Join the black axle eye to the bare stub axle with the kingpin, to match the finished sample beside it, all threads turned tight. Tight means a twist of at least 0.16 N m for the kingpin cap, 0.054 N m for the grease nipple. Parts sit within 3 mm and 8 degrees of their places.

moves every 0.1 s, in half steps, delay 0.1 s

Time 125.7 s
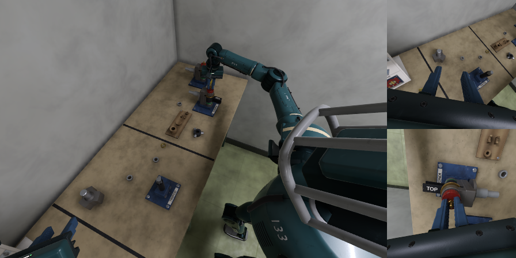C553 R524664445501600500403501524011e587619405 L425614267472570565592500539040e485607180

R498500499500608500500
R498500499500610500500
R498500499500610500500
R498500499500610500500
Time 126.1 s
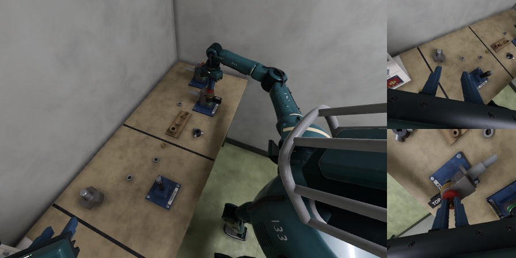C553 R524664445501600500449501586011e587620405 L425614267472570565592500539040e485607180

R498500499500608500500
R498500499500608500500
R497500501500610500500
R497500501500610500500e500494500 Le500502500
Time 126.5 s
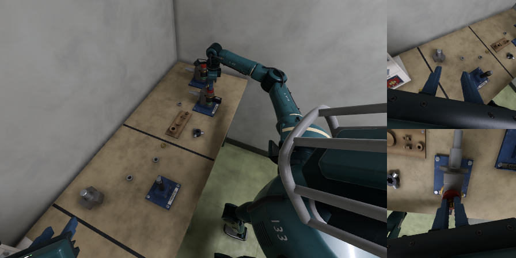C553 R524664445501600500516500599011e587620405 L425614267472570565592500539040e485607180

R497500501502610501500
R497500501502610501500
R497500501500608500500
R497500501500608500500
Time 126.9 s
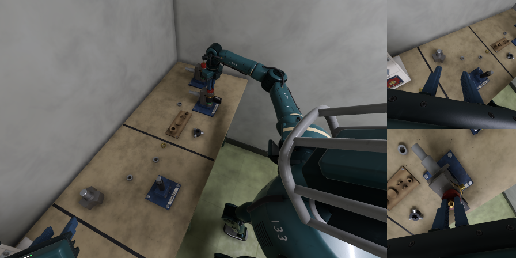C553 R524664445501600499587499550011e587619405 L425614267472570565592500539040e485608180

R497500501502610501500
R497500501502610501500
R499500502502610501500
R499500502500608500500
